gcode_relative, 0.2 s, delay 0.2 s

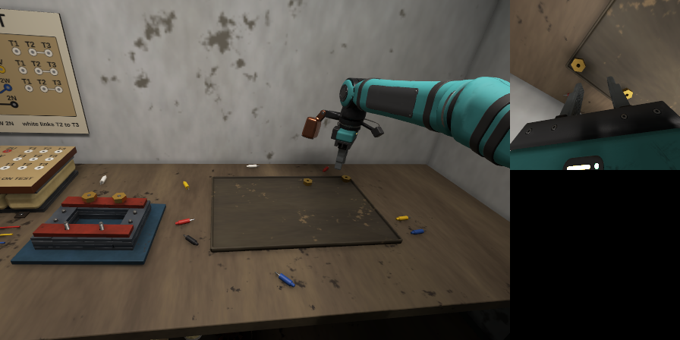R 854 186 84, 0 0 -100, -93 38 0, 44. Camera 53 405 465, 87 6 -48, 11 -99 7

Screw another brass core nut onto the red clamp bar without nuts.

G91 G1 X1.6 Y-2.6 Z-7.5 A0.1 B0.1 C0.8 S44.2
